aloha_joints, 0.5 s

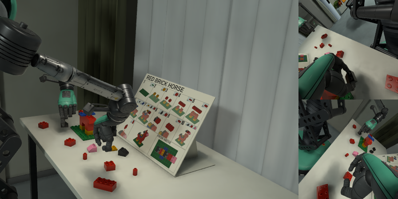R joints 20 77 -45 94 116 -63 -97, 335 -346 104, -1 1 -100, -6 100 1, 11, tips 18 29 106, 17 66 107, 6 44 74, -10 40 66, -22 39 59. L joints 26 43 -55 99 79 -65 -71, 325 93 47, -1 1 -100, 27 96 1, 14, tips 15 -26 124, 15 -67 125, 6 -44 65, -10 -40 58, -21 -40 52. Torso joints 341. Camera -11 -1219 537, 48 83 -27, 87 -49 6
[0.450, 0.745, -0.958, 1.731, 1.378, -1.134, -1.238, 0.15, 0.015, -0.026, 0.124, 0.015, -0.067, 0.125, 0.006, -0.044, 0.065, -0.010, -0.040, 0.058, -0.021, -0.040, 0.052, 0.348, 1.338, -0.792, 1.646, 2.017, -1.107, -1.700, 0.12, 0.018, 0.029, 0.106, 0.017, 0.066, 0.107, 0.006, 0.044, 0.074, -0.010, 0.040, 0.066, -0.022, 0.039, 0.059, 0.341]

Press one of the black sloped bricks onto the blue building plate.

[0.306, 0.864, -0.850, 2.025, 1.027, -0.931, -0.470, 0.00, 0.016, -0.042, 0.120, 0.017, -0.052, 0.121, 0.006, -0.045, 0.063, -0.011, -0.042, 0.056, -0.021, -0.041, 0.051, 0.348, 1.337, -0.792, 1.646, 2.017, -1.108, -1.700, 0.12, 0.018, 0.029, 0.107, 0.018, 0.065, 0.107, 0.006, 0.044, 0.075, -0.010, 0.040, 0.066, -0.021, 0.039, 0.059, 0.341]
